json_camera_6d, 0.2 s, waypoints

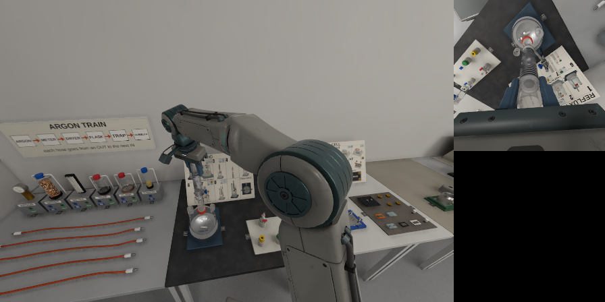R -118 76 578, 10 74 67, -89 -23 39, 32. Base. Camera 762, 0 -85 -53
{"arm": {"position": [-0.118, 0.076, 0.578], "rotation": [-0.440, 0.634, -0.636, -0.893, -0.234, 0.385], "gripper": 0.032}, "base": [0.000, 0.000, 0.000]}

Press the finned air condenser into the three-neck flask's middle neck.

{"arm": {"position": [-0.117, 0.077, 0.578], "rotation": [-0.440, 0.633, -0.637, -0.893, -0.235, 0.384], "gripper": 0.000}, "base": [0.000, 0.000, 0.000]}
